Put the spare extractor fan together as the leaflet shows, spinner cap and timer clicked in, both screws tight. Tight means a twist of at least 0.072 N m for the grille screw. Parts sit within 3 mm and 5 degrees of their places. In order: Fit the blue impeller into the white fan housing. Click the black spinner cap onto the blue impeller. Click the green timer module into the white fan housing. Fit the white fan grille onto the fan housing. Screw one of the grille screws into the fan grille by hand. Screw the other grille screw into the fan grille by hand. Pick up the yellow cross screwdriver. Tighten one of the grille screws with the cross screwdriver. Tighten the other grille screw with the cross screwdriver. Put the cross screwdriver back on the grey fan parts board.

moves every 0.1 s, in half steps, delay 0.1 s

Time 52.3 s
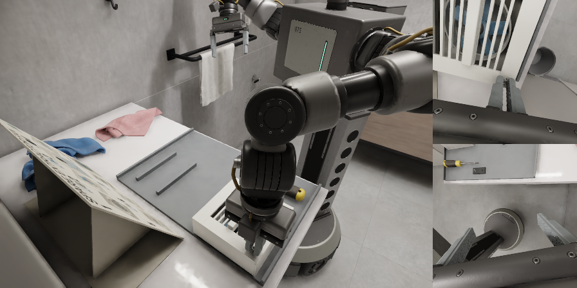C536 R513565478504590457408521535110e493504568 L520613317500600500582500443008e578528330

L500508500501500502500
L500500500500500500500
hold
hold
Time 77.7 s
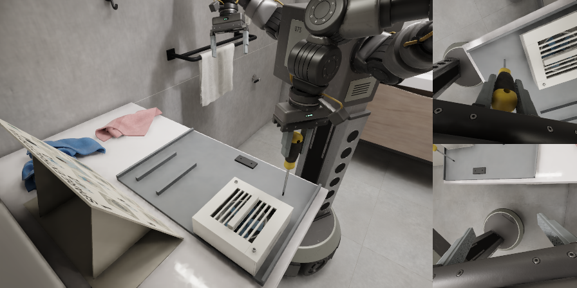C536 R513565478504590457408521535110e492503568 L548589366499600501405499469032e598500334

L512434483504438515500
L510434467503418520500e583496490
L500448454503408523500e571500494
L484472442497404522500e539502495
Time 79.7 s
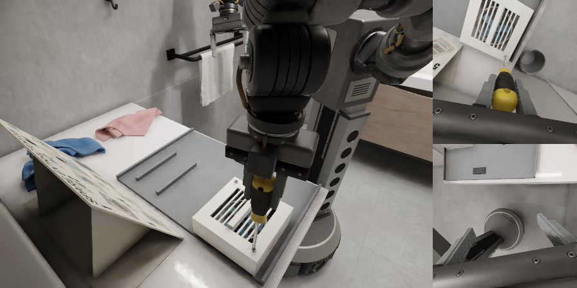C536 R513565478504590457408521535110e493504568 L520575316500600500590500456031e576502343

L504502505
L507504510
L506510508
L504516505
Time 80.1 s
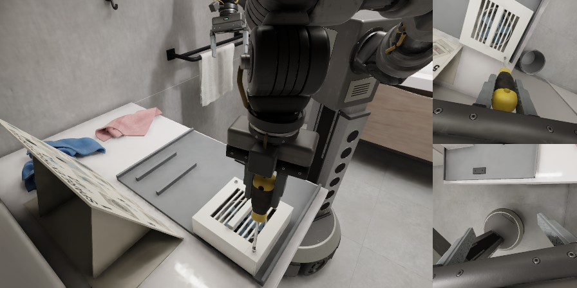C536 R513565478504590457408521534110e493504568 L521576317500600500590500456031e578502341

hold
L500508500
hold
hold
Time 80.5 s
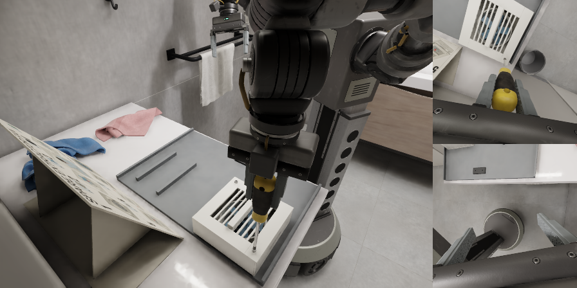C536 R514565478504590457408521534110e493504568 L521576317500600500590500456031e578503341

L499508498502548499500
L497508500500596500500
L497508500500626500500e500480513
L498508501500628500500e500484510
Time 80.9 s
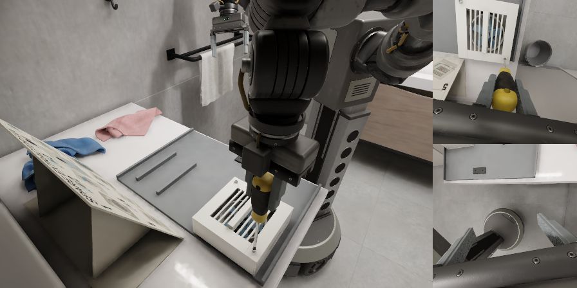C536 R514565478504590457408521534110e493504568 L521576317500600500556500417031e578500342

L498508501500626500500e500494503
L498508501500628500500
L498508501502630499500
L498508501500628500500
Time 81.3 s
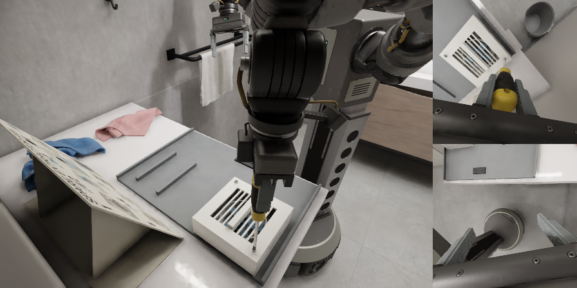C536 R514565478504590457408521534110e492504568 L520576318500600500474500404031e578499344

L500508503500630500500
L501506502501630502500
L501506502503628500500
L503506500503628500500
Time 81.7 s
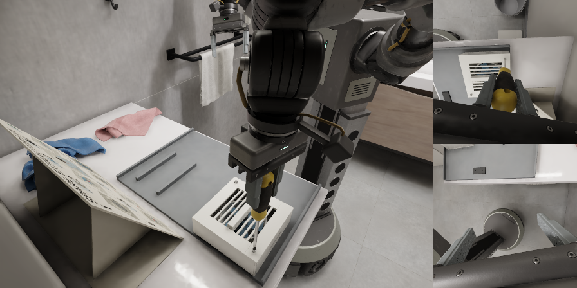C536 R514565478504590457408521534110e493504568 L521577318500600499409500459031e578498344

L501506502502626499500
L503506500502628499500
L503506500502628499500
L504506499503628500500
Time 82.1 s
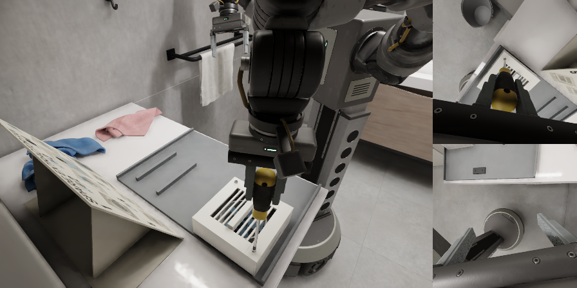C536 R513565478504590457408521535110e493504568 L521577318500600499409500542031e579498343

L503506498503630500500
L503506498503628500500
L502506499502628499500
L502506499502626499500
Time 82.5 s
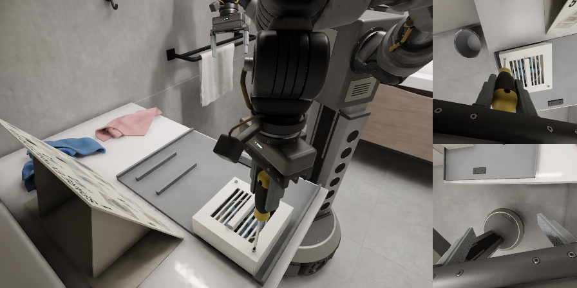C536 R514565478504590457408521535110e493504568 L521577318499600500475500597031e579498343

L500506497502628499500
L500506497502620499500
L502498499502578499500
L502492499502526499500
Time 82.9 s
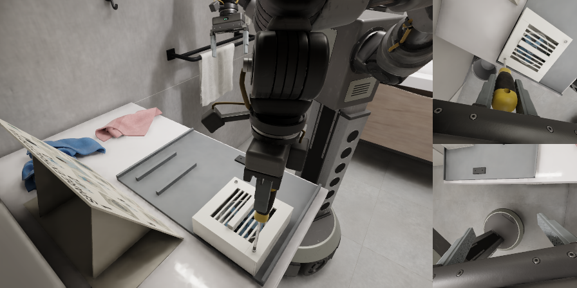C536 R513565478504590457408521535110e493504568 L521577317500600500548500587031e579499343

L503490500502460499500
L501492502500410500500
L501498504499382498500
L500500503500376500500
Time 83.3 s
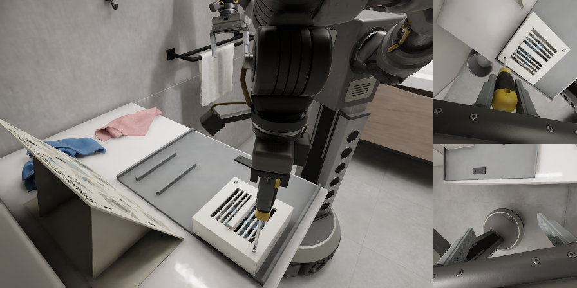C536 R513565478504590457408521534110e493504568 L521575317500600500502500600031e579501342

L500500503500376500500e500510493
L498500501500376500500e500498500
L500498503500376500500e498494504
L498498504500376500500e498498501
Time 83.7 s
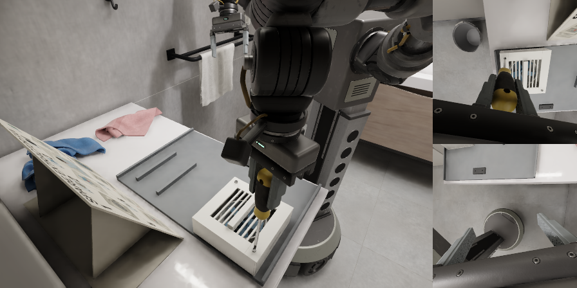C536 R513565478504590457408521535110e493504568 L521576318500600500427500568031e579502341

L497498502500374500500e497500502
L497500500500374500500
L499500498499376498500e497500502
L499500498500376500500e496498501
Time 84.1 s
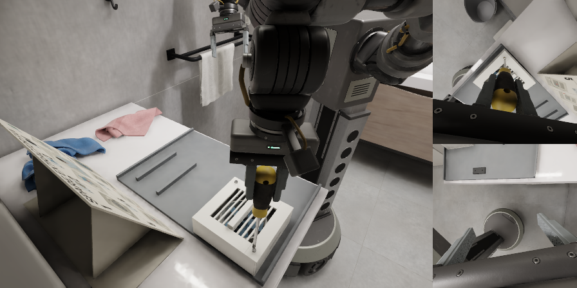C536 R513565478504590457408521535110e493504568 L521576318500600500401500488031e578502341

L497498500500378500500e495496504
L498500501500376500500e497500502
L499500498500376500500
L500500497500376500500e496500501
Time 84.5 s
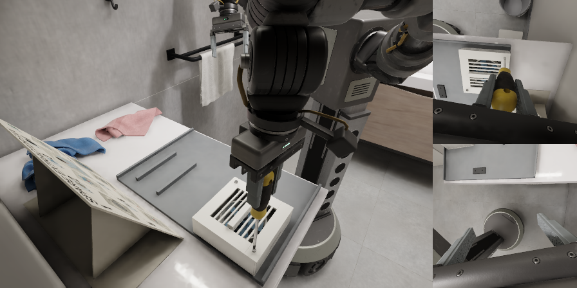C536 R513565478504590457408521535110e493504568 L520575318500600499443499418031e578502341

L500500497502374499500e496496505
L500498497500376500500e498496504
L502498499500374500500e500500500
L502498499500374500500
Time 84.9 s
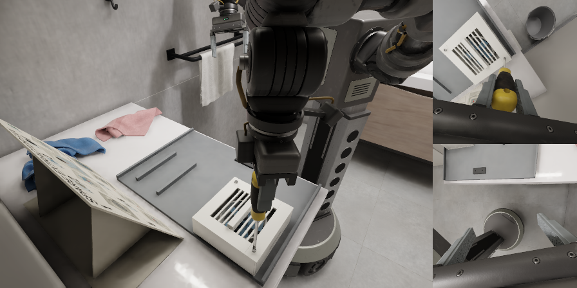C536 R513565478504590457408521535110e493504568 L520576317500600500525500403031e577502342

L502498499500374500500e502500499
L503502498500382500500
L502508499500424500500
L500514500500468500500
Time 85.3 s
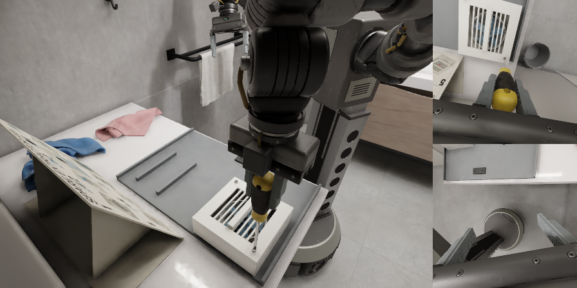C536 R513565478504590457408521535110e492504568 L521576317500600500584500446031e578504340

hold
hold
L502506499
hold
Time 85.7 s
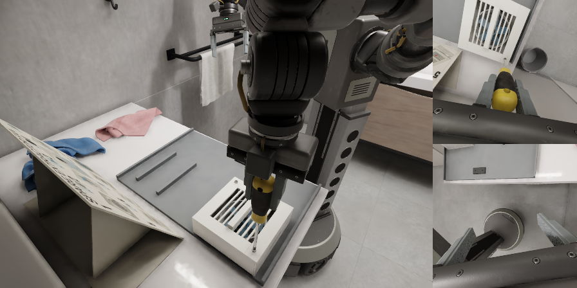C536 R514565478504590457408521534110e492504568 L520577317500600500586500449031e577504340

hold
L500506500500548500500e499490506
L498506501500596500500
L498506501500624500500
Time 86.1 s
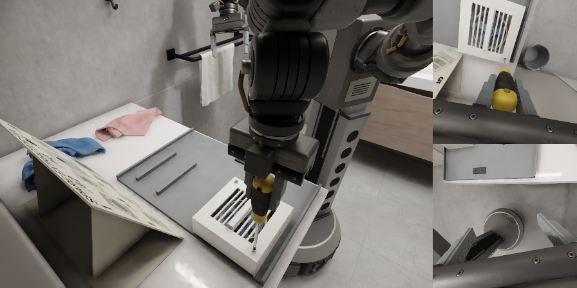C536 R514565478504590457408521534110e492504568 L521577317500600500567500426031e578502341

L498506501500626500500e498480514
L498506501502626499500
L498506501500626500500
L500506503500626500500
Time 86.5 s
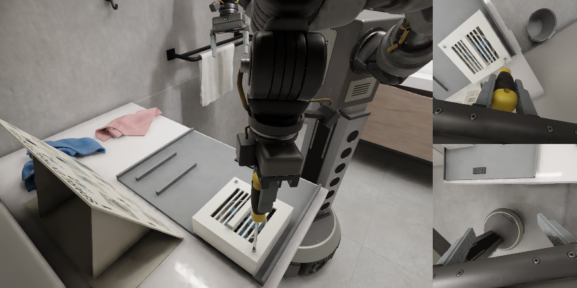C536 R514565478504590457408521534110e493504568 L520577317500600500489500401031e578499344

L501506502500626500500
L501506502500628500500
L501506502500626500500
L501506502500626500500
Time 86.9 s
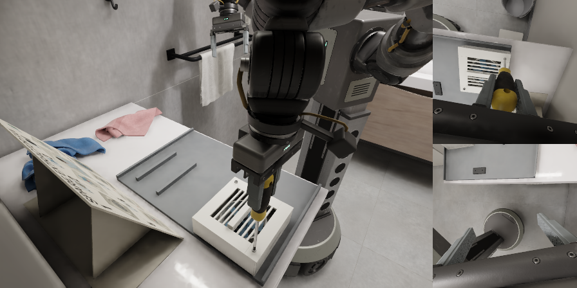C536 R514565478504590457408521534110e493504568 L520577318500600499417499444031e578499344

L503506500502624499500
L502506499502626499500
L503506500503628500500
L503506500501626502500
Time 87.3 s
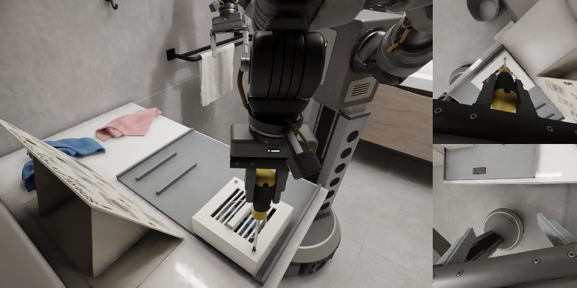C536 R513565478504590457408521535110e493504568 L521577318500600500403500524031e579498344

L503506500501626502500
L502506499502626499500
L500506497502626499500
L500506497502628499500
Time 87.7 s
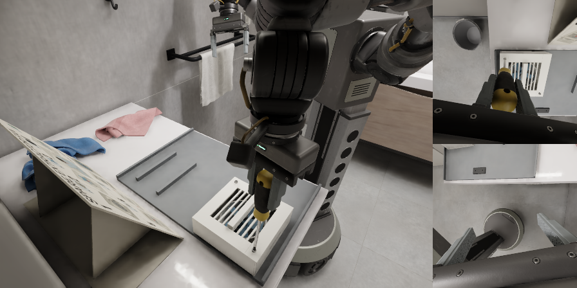C536 R514565478504590457408521535110e493504568 L521577318500600500455500589031e579498343

L503506498502626499500
L503506498501624502500
L502506496503618500500
L500498497502580499500
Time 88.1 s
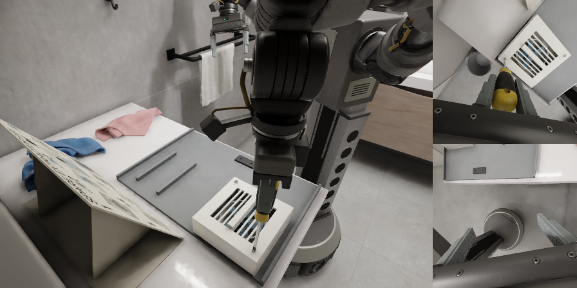C536 R514565478504590457408521534110e493504568 L521577317499600500536500593031e579499343

L500492500502528499500
L501490502500460500500
L502492503500410500500
L502496503499382498500
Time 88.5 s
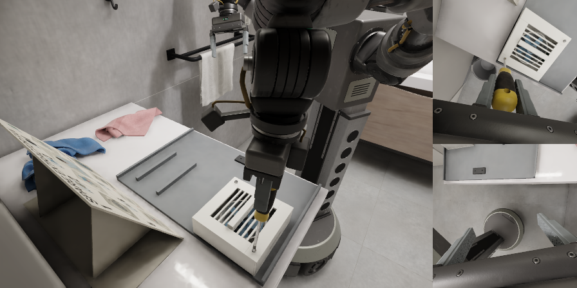C536 R513565478504590457408521535110e493504568 L521576317500600500521500598031e579500342

L500500503499376498500
L497502502500376500500e498510494
L497500502500376500500e500498500
L500498503500376500500
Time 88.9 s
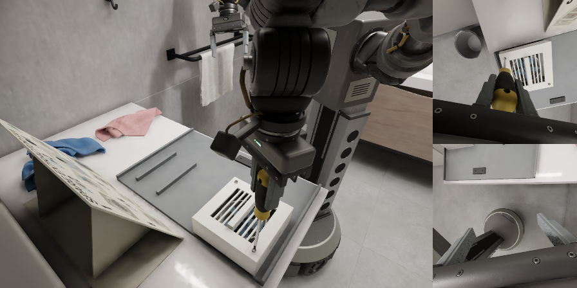C536 R513565478504590457408521535110e493504568 L521576318500600500440500580031e579502341

L500498503500376500500e498498501
L500500500500374500500e498496504
L497498500500374500500
L497500500500376500500e497500502
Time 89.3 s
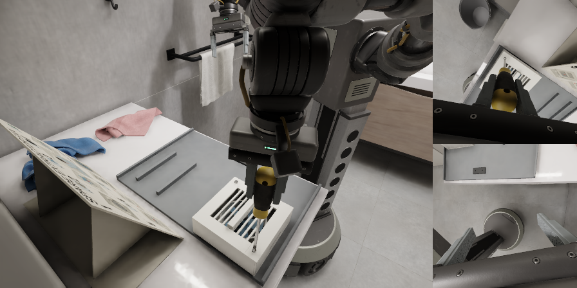C536 R513565478504590457408521535110e493504568 L521576318500600500400500507031e579502341

L497500500500376500500e497500502
L497498500500374500500e495496504
L498498501500376500500e496500501
L500500497500376500500e496502501
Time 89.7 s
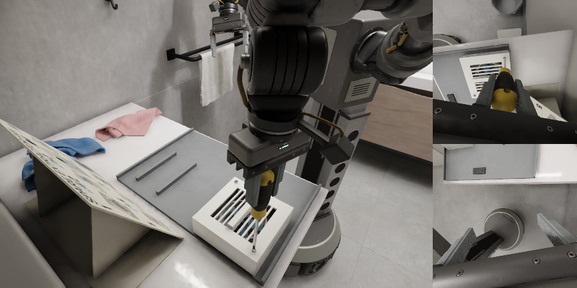C536 R513565478504590457408521535110e493503568 L520576318500600500429500429031e578502341

L500500497500376500500e497500502
L500500497500374500500e497498502
L500498500500376500500e497500500
L502498499500376500500e500500500
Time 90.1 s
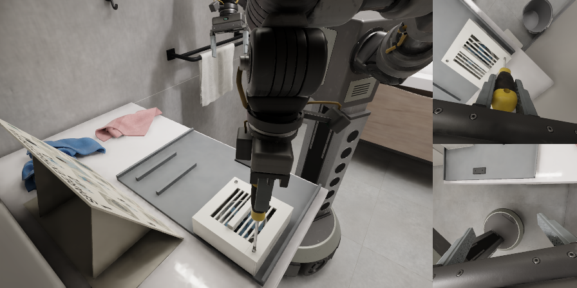C536 R513565478504590457408521535110e493504568 L520576317500600500506500400031e577502342

L502500499500374500500e500502497
L503500498500374500500e500500500
L502500499500384500500
L502506499500424500500
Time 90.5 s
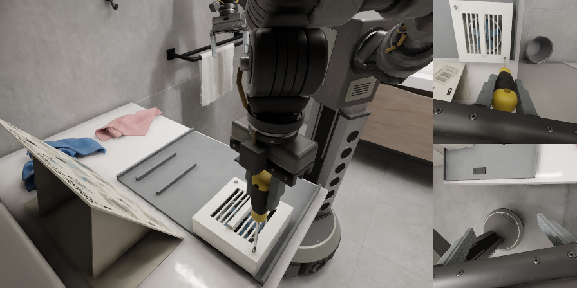C536 R513566478504590457408521535110e493504568 L521576317500600500579499439031e577503341

L500512500501468502500
L500512500
L502506499500500500500
hold
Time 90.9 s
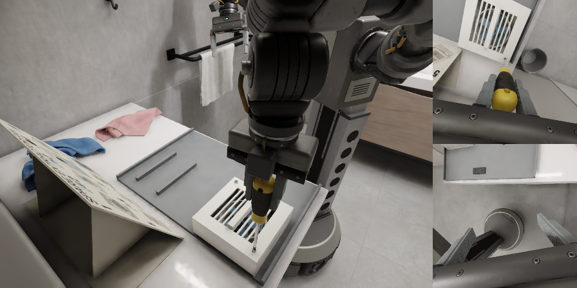C536 R514565478504590457408521534110e493504568 L521577317500600500587500451031e578504340

hold
L500506500500548500500e501490504
L498506501500596500500
L498506501500622500500
L498506501500626500500e498480514
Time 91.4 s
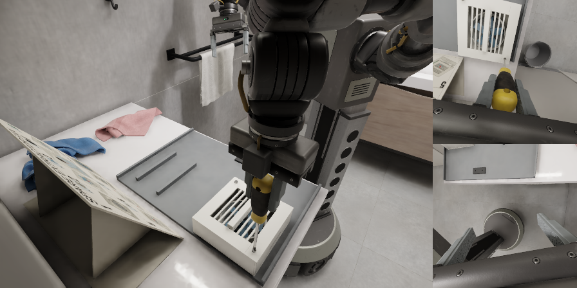C536 R514565478504590457408521534110e493504568 L520577317500600500561500420031e578502341

L498506501500626500500
L498506501500626500500
L500506503500628500500
L501506502500628500500
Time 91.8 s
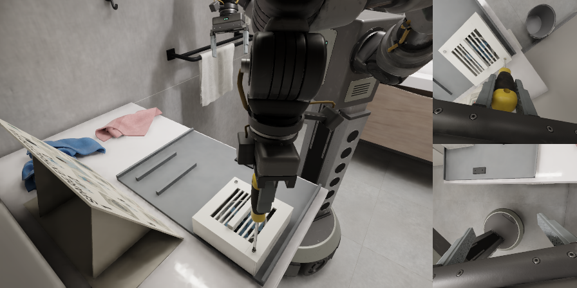C536 R514565478504590457408521534110e493504568 L520577318500600500480500402031e578499344

L501506502500628500500
L501506502500626500500
L501506502500626500500
L503506500500626500500
